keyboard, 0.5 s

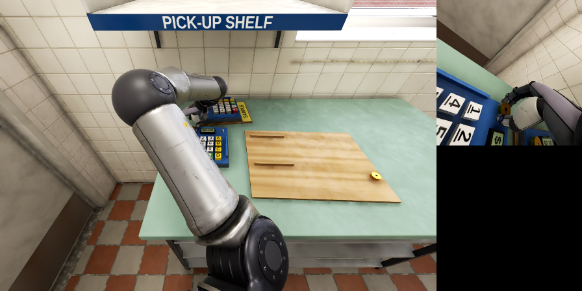R -102 416 516, 0 100 0, -92 0 39, 19, tips 11 23 104, 20 53 105, 6 54 105, -9 36 47. Base. Head -67 45. Camera 458, 0 70 71, 100 0 0

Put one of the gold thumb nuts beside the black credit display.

> a1 f1 e41 x15 thumb 0 1 -1 index 0 -1 -1
